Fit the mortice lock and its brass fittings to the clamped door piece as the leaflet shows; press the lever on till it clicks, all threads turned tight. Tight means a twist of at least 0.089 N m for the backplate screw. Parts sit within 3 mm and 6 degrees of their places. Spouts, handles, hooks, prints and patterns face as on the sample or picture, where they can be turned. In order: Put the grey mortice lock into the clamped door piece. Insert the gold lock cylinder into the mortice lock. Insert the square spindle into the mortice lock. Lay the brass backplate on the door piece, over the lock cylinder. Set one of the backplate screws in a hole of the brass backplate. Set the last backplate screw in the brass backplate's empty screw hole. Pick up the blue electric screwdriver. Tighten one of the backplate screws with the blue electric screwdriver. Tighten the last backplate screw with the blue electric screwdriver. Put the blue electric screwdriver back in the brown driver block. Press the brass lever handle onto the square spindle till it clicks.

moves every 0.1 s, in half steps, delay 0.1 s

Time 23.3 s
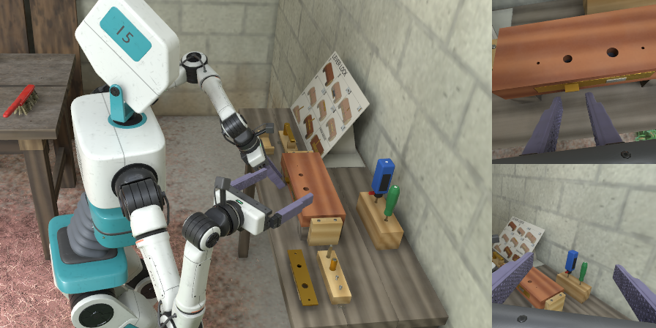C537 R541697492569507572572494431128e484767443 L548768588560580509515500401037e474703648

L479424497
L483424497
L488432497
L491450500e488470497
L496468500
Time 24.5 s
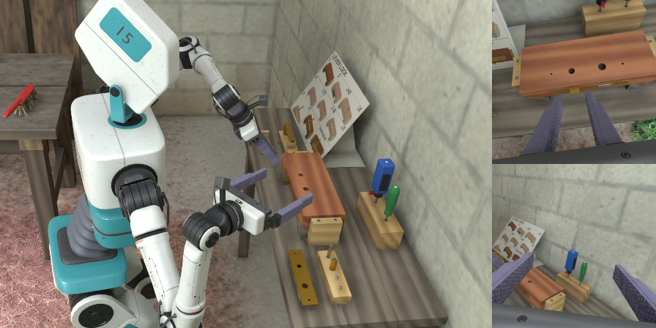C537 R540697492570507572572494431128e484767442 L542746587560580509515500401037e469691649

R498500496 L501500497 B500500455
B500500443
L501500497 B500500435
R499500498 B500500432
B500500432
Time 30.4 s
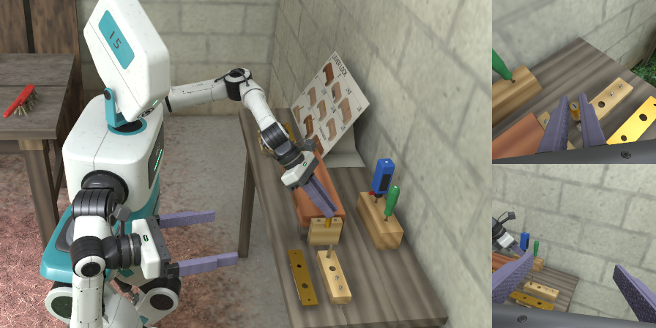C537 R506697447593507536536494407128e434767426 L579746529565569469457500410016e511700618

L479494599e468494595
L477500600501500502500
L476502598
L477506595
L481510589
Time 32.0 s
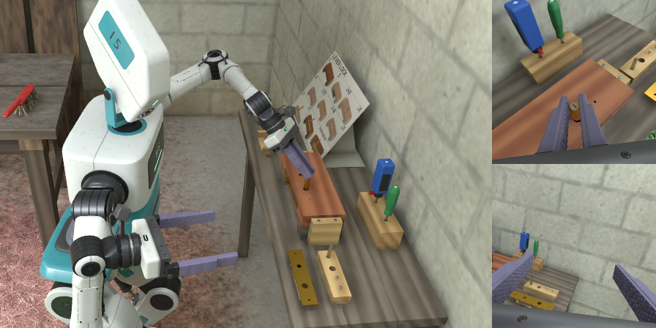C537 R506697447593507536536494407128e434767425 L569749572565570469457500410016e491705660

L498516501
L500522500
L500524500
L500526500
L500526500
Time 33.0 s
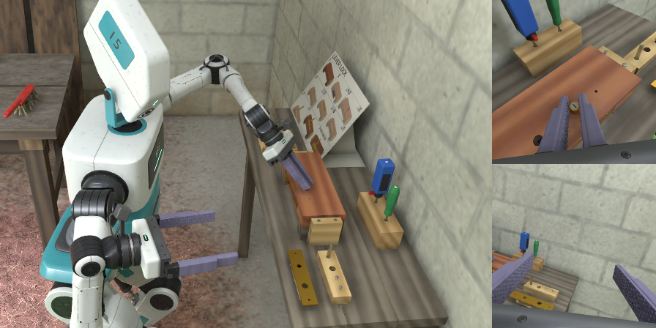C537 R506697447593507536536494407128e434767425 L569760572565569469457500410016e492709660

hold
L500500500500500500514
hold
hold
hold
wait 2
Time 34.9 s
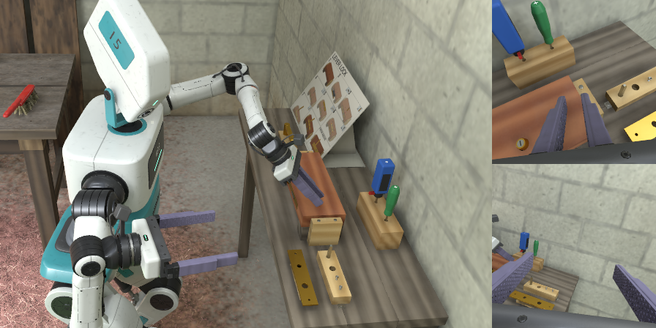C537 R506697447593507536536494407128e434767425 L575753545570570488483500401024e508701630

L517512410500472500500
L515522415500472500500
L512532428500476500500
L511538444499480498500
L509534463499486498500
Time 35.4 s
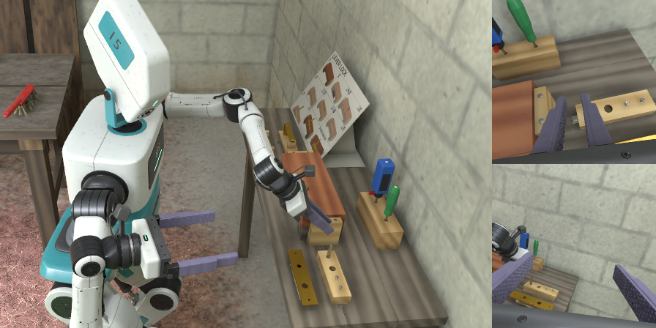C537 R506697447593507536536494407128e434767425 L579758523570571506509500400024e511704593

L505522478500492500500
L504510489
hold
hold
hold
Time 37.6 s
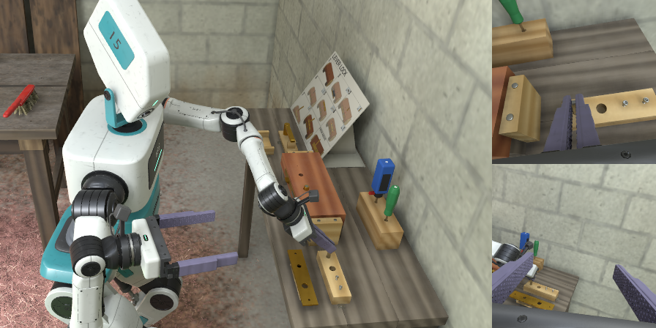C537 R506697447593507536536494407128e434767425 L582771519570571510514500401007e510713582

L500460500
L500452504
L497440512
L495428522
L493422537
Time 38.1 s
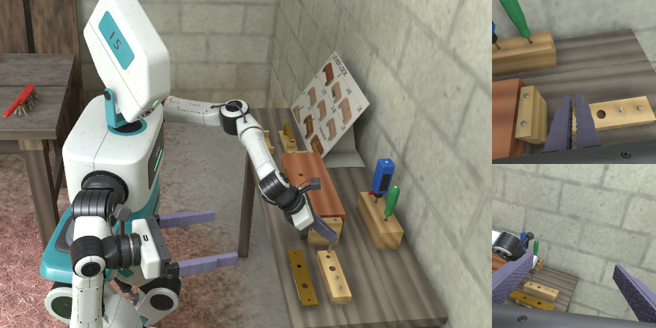C537 R506697447593507536536494407128e434767425 L582760520570571510514500401007e509708584

L490422549
L485436567
L483456584
L481478594e499476596
L480492596e494482598
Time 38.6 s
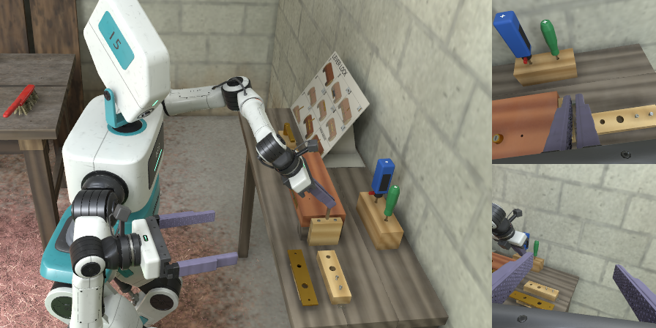C537 R506697447593507536536494407128e434767425 L579742535570571510514500401007e510697601

L478500597
L479502599
L479504599
L480502598
L480504596
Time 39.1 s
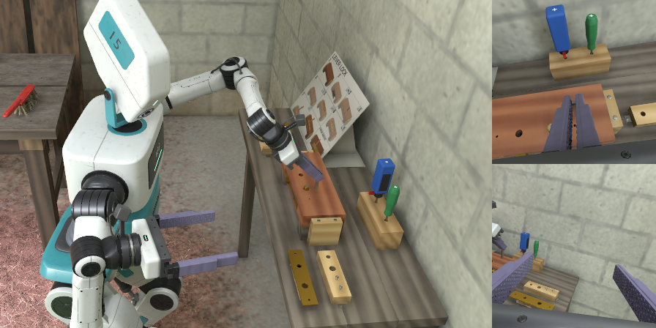C537 R506697447593507536536494407128e434767425 L573741562570571509514500401007e507695629

L479508594
L480514587
L484520577e461514567
L488520554e471510545
L493516532e482508527
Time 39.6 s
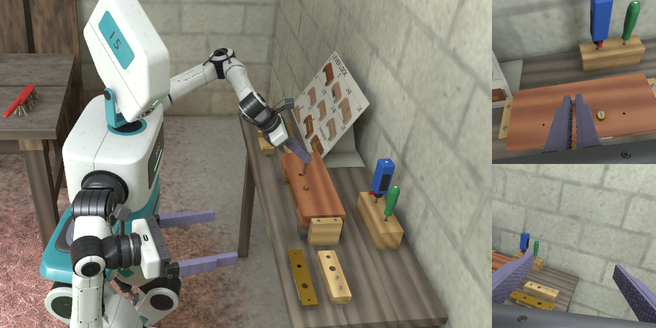C537 R506697447593507536536494407128e434767425 L567744587570571510514500401007e496699652

L497510512
L500502504
hold
L500500500
L500502500
L499510498
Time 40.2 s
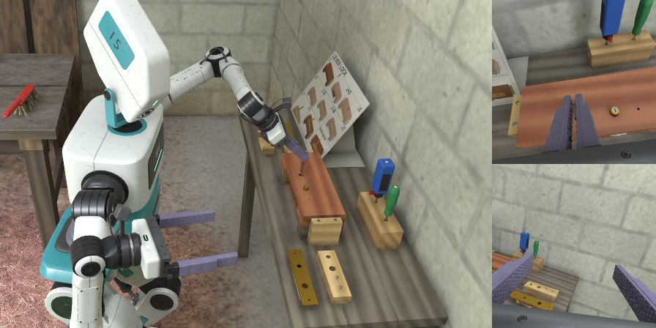C537 R506697447593507536536494407128e434767425 L566746591570571510514500401007e494700655

L499520498
L500524500
L500522500
L500518500
L500514500
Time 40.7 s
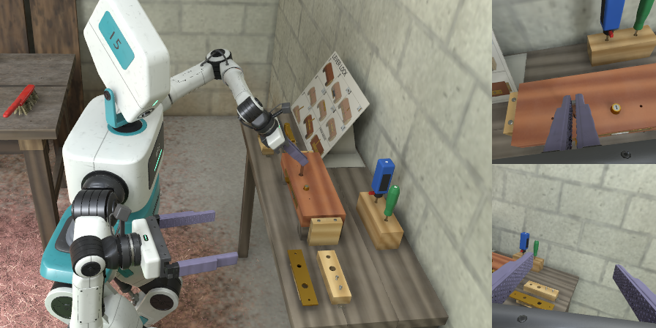C537 R506697447593507536536494407128e434767425 L566751591570571510514500401007e495702655

L500514500
L500516500
L500520500
L500522500
L500522500
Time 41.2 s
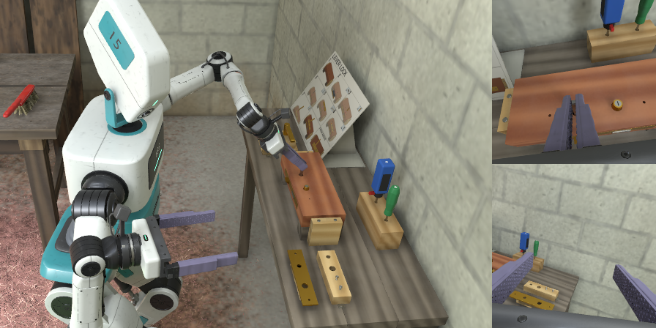C537 R506697447593507536536494407128e434767425 L566755591570571510514500401007e495705656

L500516500
L500508500
hold
hold
L500502500
L500500500500500500517
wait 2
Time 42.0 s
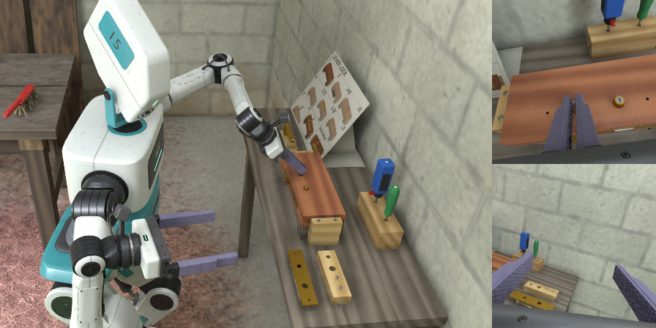C537 R506697447593507536536494407128e434767425 L566758591570571510514500401007e495706656

hold
hold
hold
hold
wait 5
L500486500
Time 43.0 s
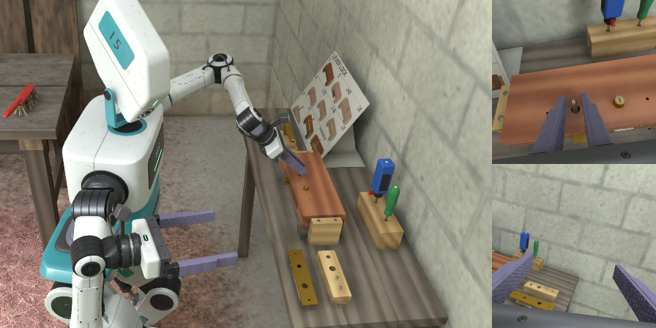C537 R506697447593507536536494407128e434767425 L566758591570571510514500401024e495706656

L500472496500502500536
L499464480500508500500
L499464461500516500500e503476488
L500476440500526500500
L500492427501532502500
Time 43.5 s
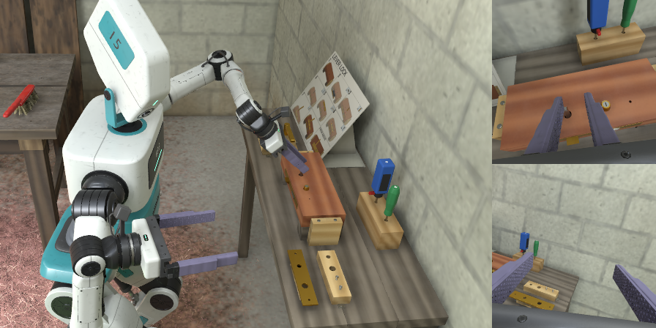C537 R506697447593507536536494407128e434767425 L566751585571571504505500400044e495703654

L498500421501534502500
L498500421500536500500
L496498422500536500500
L494500423501536502500e513498481
L496500422501536502500e514496478
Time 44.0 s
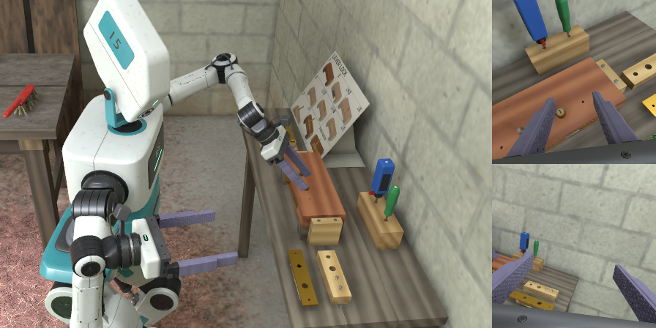C537 R506697447593507536536494407128e434767425 L565750563567572482472501404060e499703649

L497500424500534500500e515500475
L495500425498534501500
L495498425498534501500
L495498425500534500500
L492502424501536502500
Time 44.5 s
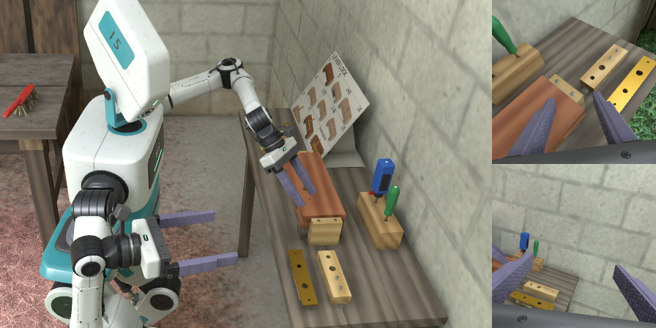C537 R506697447593507536536494407128e434767425 L564750542557572461443501418060e504703642

L493504426501536502500
L494508427500534500500
L493518430500534500500
L495526434500536500500
L496536440500536500500e515526462
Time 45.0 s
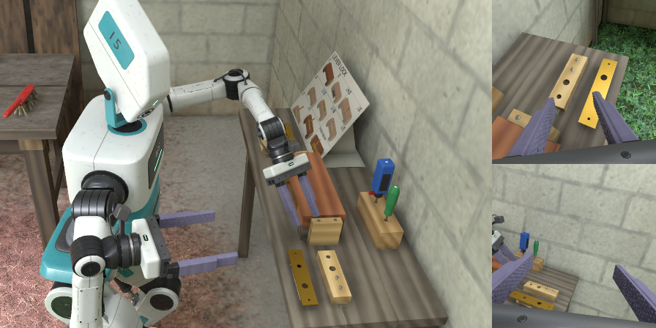C537 R506697447593507536536494407128e434767425 L562753522540574446419501442060e509707631

L496546444500534500500e514532460
L495552447500534500500
L495554449500534500500
L495550453500532500500
L495546458500530500500
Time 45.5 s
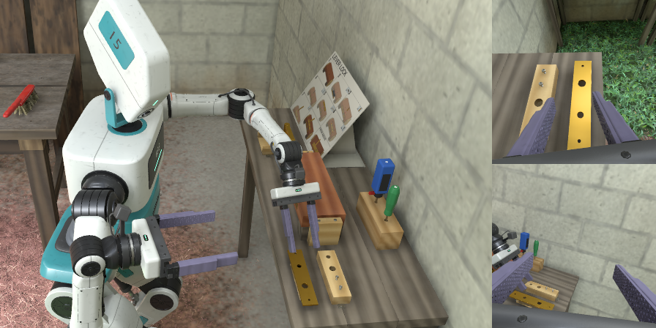C537 R506697447593507536536494407128e434767425 L561766507519574436404500471060e513717619

L496536469500522500500
L497522479500514500500
L498510492
L501502497499502498500
hold
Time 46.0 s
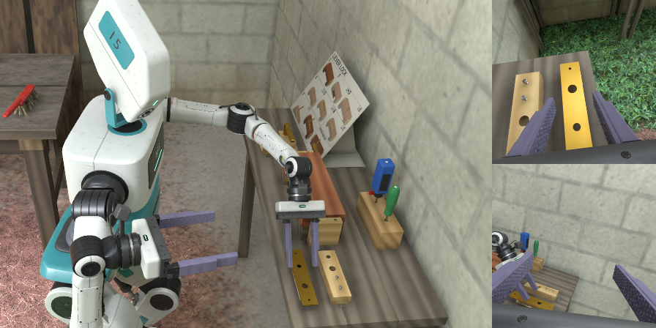C537 R506697447593507536536494407128e434767425 L560773501509574434401500486060e514725609

L500500500
L500502500
L502514495
L504526489
L503532488
L502530490
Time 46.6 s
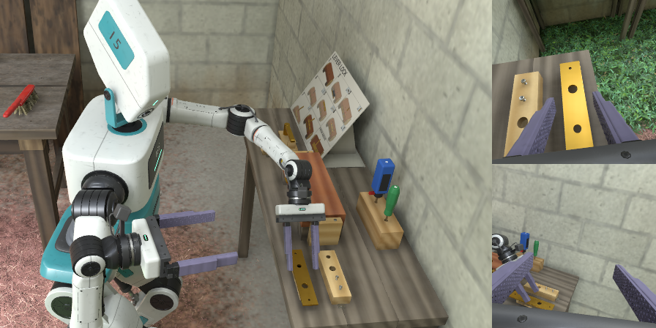C537 R506697447593507536536494407128e434767425 L561776500509574433401500486060e514727608

L502518495
hold
hold
L500500500500500500460
L500500500500500500460
L500500500500500500460
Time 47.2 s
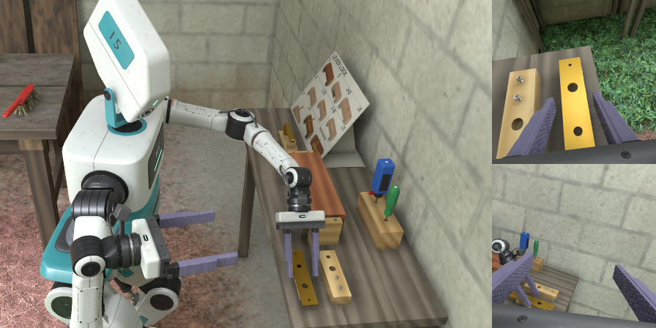C537 R506697447593507536536494407128e434767425 L561780498510574433401500486060e514729606

hold
L500500500500500500460
L500500500500500500490
L500500500500500500490
L500500500500500500490
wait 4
L500486500
L500468500
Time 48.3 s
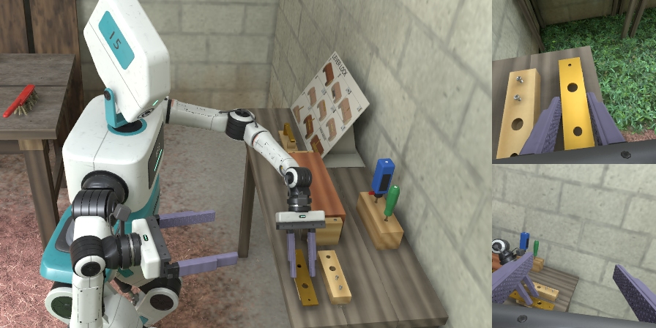C537 R506697447593507536536494407128e434767425 L561780498509574434401500486041e514729606

L501440502500500500500
L499418507
L500404513
L501400521
L503412543
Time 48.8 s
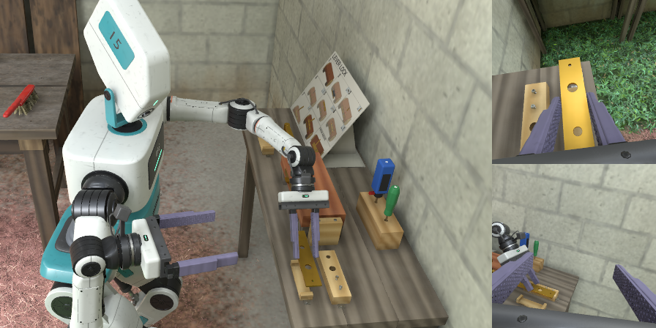C537 R506697447593507536536494407128e434767425 L561761500509575434401500486041e514720607

L505430566
L507458588
L505482598
L507494603
L507498603
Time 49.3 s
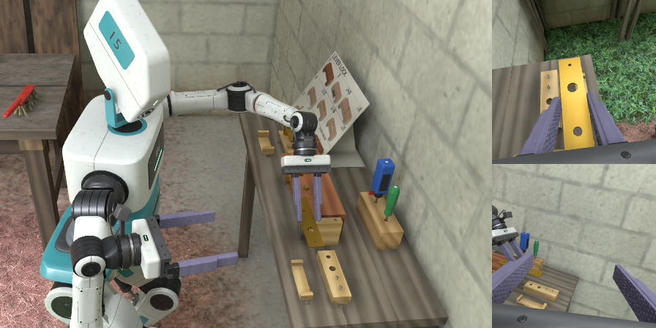C537 R506697447593507536536494407128e434767425 L563748522510574434401500486041e512714623

L505500604
L505500604
L505500604
L507500603e469502559
L507500603
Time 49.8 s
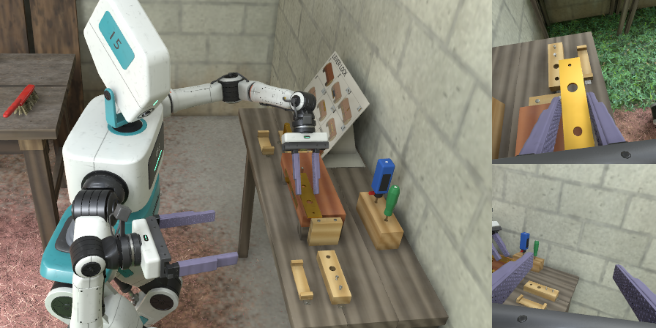C537 R506697447593507536536494407128e434767425 L564748551510574434401500486041e505717643

L507500603
L506504597
L505508584
L504512560
L503510539
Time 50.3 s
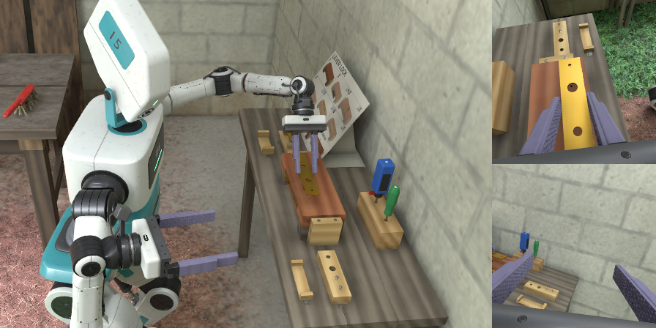C537 R506697447593507536536494407128e434767425 L566750577509574434401500486041e497719656

L502504517
L500500504
hold
hold
L498504501
L498510501497500499500
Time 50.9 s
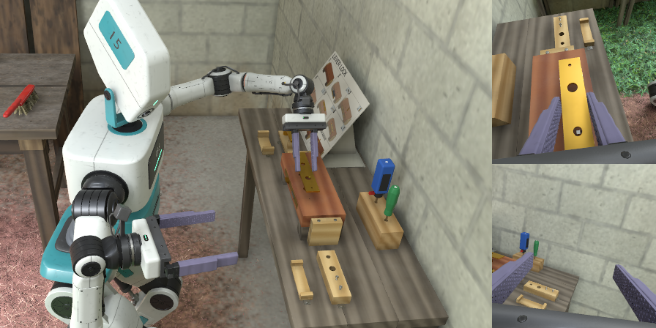C537 R506697447593507536536494407128e434767425 L566751580509574434401500486041e495720658

L498514501
L500512500
L500514500
L500518500
L499516503
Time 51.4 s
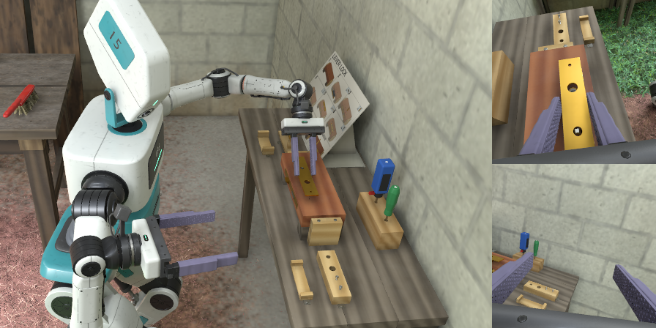C537 R506697447593507536536494407128e434767425 L566756580510574433401500486041e494722659

L500510500
L500508500
L500510500
L498512501
L498510501
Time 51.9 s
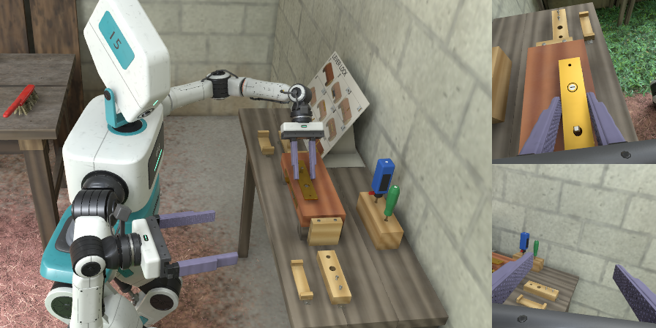C537 R506697447593507536536494407128e434767425 L566759580510574433401500486041e494723659

L500504500
L500500500
hold
hold
L500500500500500500519
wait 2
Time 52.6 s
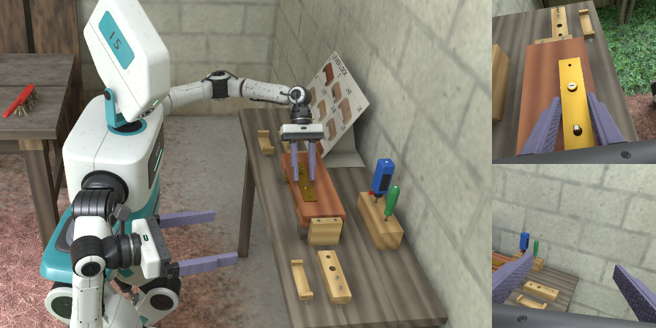C537 R506697447593507536536494407128e434767425 L566760580510574433401500486041e494724659

hold
hold
hold
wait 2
L500486500
L499470498500500500460
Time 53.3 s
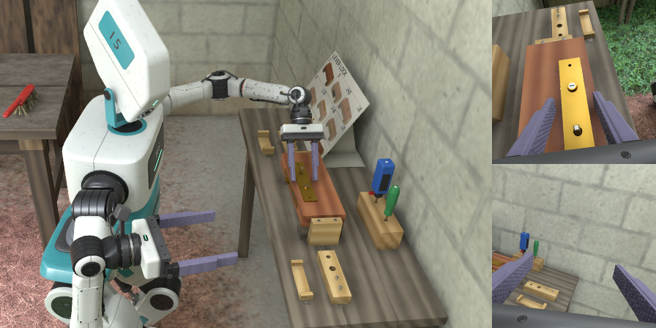C537 R506697447593507536536494407128e434767425 L566760580510574433401500486060e494724659

L501448493500498500500
L504438480500494500500
L513456447500488500500e516472479
L519482415499480498500
L522496398497476499500
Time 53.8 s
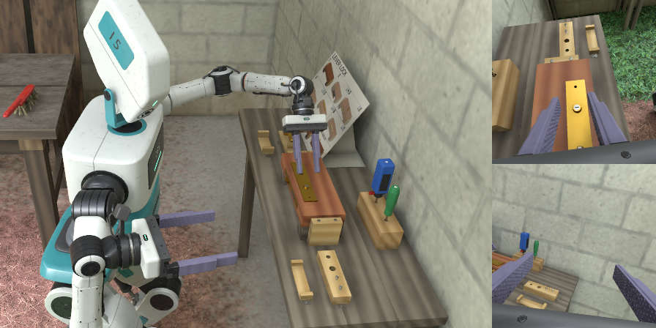C537 R506697447593507536536494407128e434767425 L569748569516574434403500477022e498718654

L522498398497476499500
L523500400496476497500
L521500401496476497500
L521500401497476499500
L523502400497476499500
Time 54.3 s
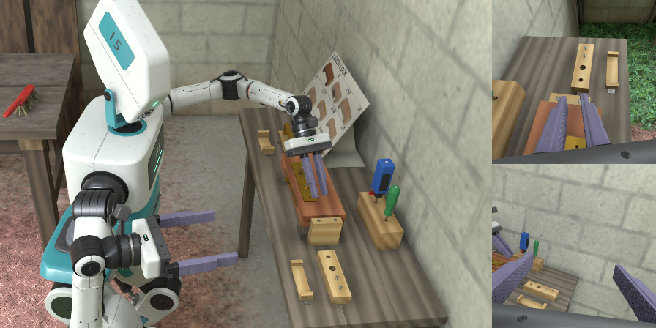C537 R506697447593507536536494407128e434767425 L574748544530572437409501458020e505715643

L522512403499476498500
L521522406498476496500
L521538410496474497500
L520550417497474499500
L518560422497476499500
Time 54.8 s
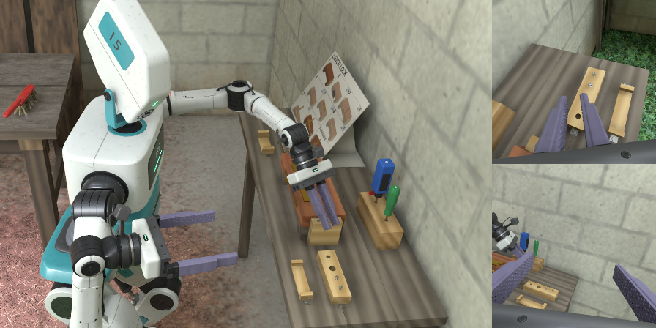C537 R506697447593507536536494407128e434767425 L580755517544571445421501438020e512712622

L518564427497476499500
L515562435499478498500
L513554443499482498500
L510542460497486499500
L508526476499490498500
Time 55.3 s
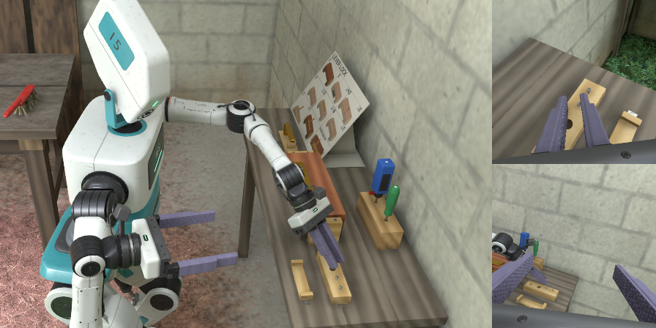C537 R506697447593507536536494407128e434767425 L584770499554570453435500424020e514717599

L504512489
L501504497
hold
hold
hold
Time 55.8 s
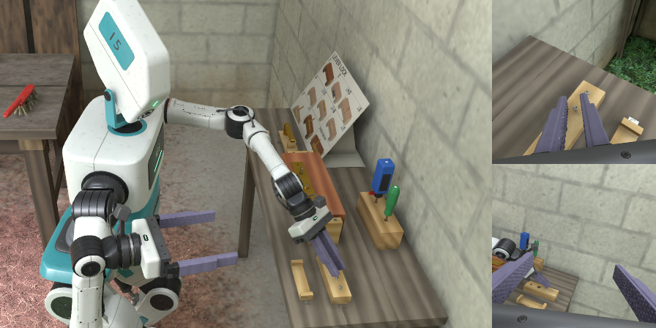C537 R506697447593507536536494407128e434767425 L585772497556569455437500422020e513719594

hold
L501508497
L505516496
L505520496e498504492
L503518496
L501510497
hold
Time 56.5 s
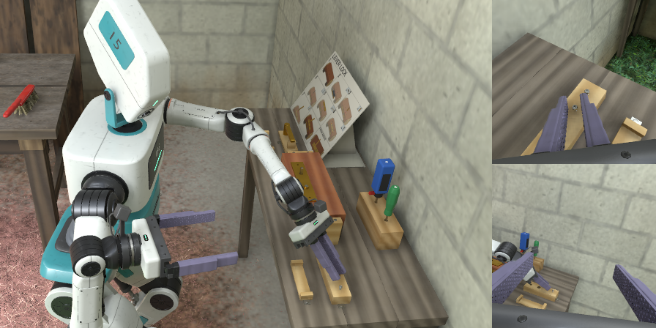C537 R506697447593507536536494407128e434767425 L585776496556569455437500422020e513721593

hold
L501500502500500500480
hold
L500500500
hold
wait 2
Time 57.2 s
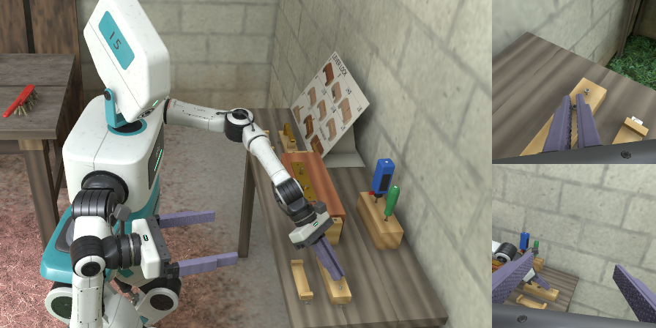C537 R506697447593507536536494407128e434767425 L586777496556569455437500422008e513721593

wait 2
L500486500
L499472503
L498460519500498500500
L493454537498496501500
L488444554498494501500
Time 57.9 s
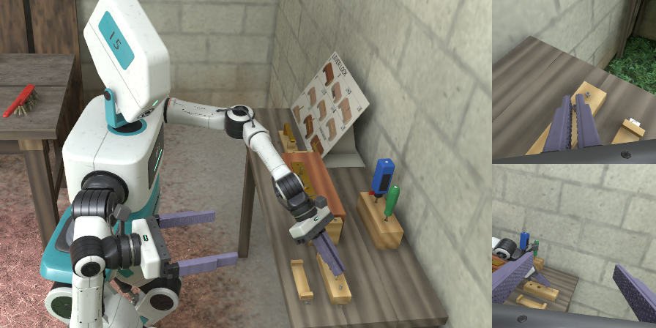C537 R506697447593507536536494407128e434767425 L585771498557569455438501422008e513718595

L485438567501492502500
L486436573501492502500
L486438578501492502500
L484442583501492502500
L483450586501492502500
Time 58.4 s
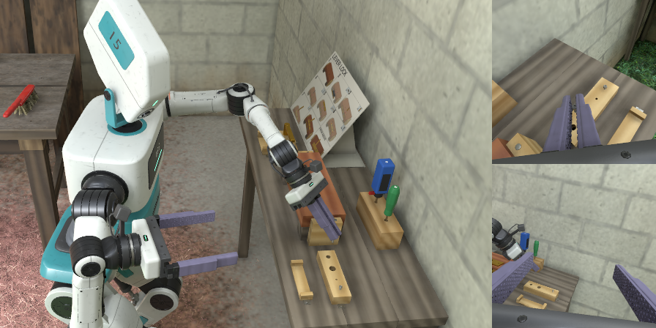C537 R506697447593507536536494407128e434767425 L582755516559569459443500418008e513708613

L483462590500492500500e479472577
L481474595500492500500
L480486598501492502500
L481496600501492502500
L481502600501492502500
